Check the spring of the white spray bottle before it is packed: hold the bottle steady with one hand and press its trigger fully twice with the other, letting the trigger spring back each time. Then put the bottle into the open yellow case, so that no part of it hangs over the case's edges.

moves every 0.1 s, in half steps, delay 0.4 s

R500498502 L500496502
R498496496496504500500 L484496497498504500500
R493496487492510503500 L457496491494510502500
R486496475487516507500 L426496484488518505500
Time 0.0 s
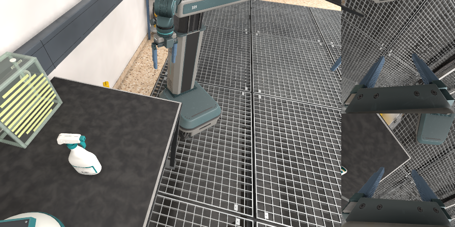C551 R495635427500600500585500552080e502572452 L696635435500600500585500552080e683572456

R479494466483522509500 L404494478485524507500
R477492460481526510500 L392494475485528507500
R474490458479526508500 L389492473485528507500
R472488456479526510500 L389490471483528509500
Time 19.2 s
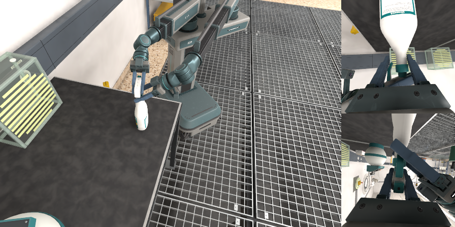C551 R468646392499535406600500499024e482624473 L465659402417556502498500400049e526624423

hold
hold
hold
L502492502500498504531
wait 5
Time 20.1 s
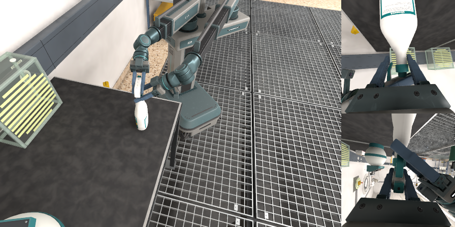C551 R468646392499535406600500499024e482624473 L465660402417556502498500400049e526624423

hold
hold
R500496502500500500532 L514496505
L541496507
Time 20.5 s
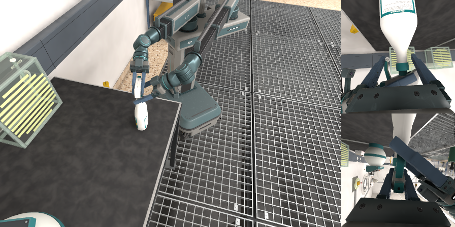C551 R468646392499535406600501499024e482624473 L465659401417555501498500400080e527624424

L569496508
R502494504 L587496507
L587496505
L578496502
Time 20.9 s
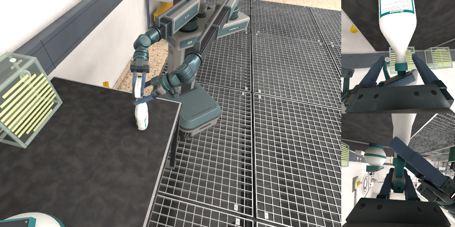C551 R468646392499535406600500499024e482624473 L465659401417555502498500400080e528624423

L554498502
L526498502
hold
hold
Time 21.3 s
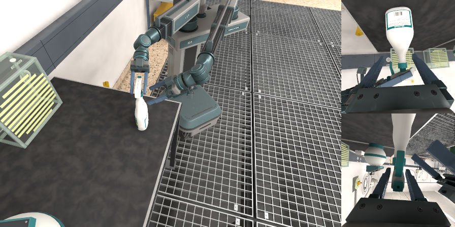C551 R468646392499535406600500499049e482624473 L481659402417555501498500400080e542624425

hold
hold
L500496504
R500488504e498492500 L500488504e498492500
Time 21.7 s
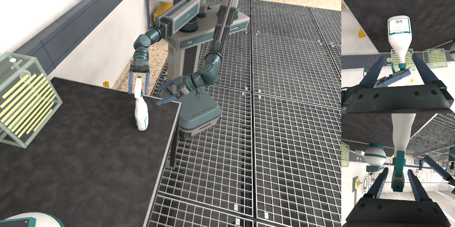C551 R468646392499535406600500499056e482624473 L489659402417555502498500400080e548624425

R500476504e498480500 L500476502e498480500
R500460502e498466500 L500460502e498466498
R500446502e498458500 L500448502e500458500
R502436502e498452502 L502436504e504452500
R502438504e500454502 L502438502e504454500
R502442502e498454500 L502442502e500454500
